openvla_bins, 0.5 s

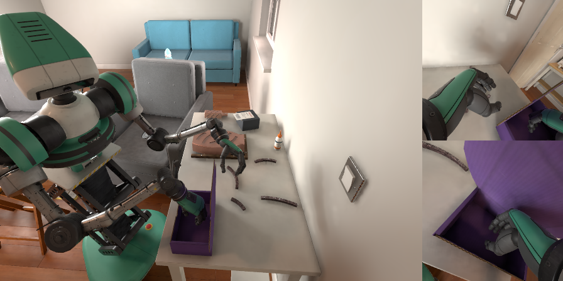R -72 282 860, -16 78 61, 99 16 5, 26, tips 15 27 124, 21 67 125, 4 67 125, -12 68 122, -28 70 109. L 77 121 900, -19 94 -28, -97 -13 20, 36, tips 15 -21 124, 21 -72 125, 4 -72 125, -12 -73 122, -27 -75 109. Base. Camera 803, -2 -79 -61

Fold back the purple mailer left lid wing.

131 153 147 128 128 128 67 128 128 128 128 128 128 128 128 128 128 128 128 128 128 128 128 128 128 128 128 128 96 128 128 128 128 128 128 128 128 128 128 128 128 128 128 128 128 128 128
